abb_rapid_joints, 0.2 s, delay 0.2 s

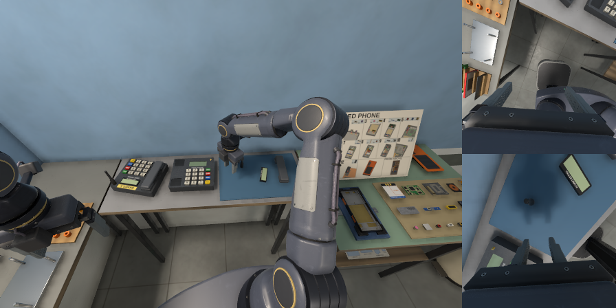R joints 11 43 19 85 -39 60 96, 537 -211 77, 1 0 -100, -94 -33 -1, 40. L joints -31 -10 -13 112 -21 85 21, 299 232 290, 0 0 -100, 0 -100 0, 110. Torso joints 537. Base. Camera 48 -29 701, 65 -25 -72, -35 -94 0
T_ROB_R: MoveAbsJ [10.7,43.3,18.8,85.3,-38.6,60.2,95.6], vmax, fine, tool0;
T_ROB_R: g_MoveTo 39.5;
T_ROB_L: MoveAbsJ [-30.9,-10.3,-13.1,111.7,-21.4,85.2,21.3], vmax, fine, tool0;
T_ROB_L: g_MoveTo 110.0;
Set_torso [536.6];
Set_base [0.0,0.0,0.0];

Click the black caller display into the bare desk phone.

T_ROB_R: MoveAbsJ [30.5,37.2,26.0,89.1,-41.4,60.2,52.9], vmax, fine, tool0;
T_ROB_L: MoveAbsJ [-30.8,-10.2,-13.1,111.9,-21.4,85.0,21.3], vmax, fine, tool0;
Set_torso [537.6];
Set_base [0.1,0.0,0.0];
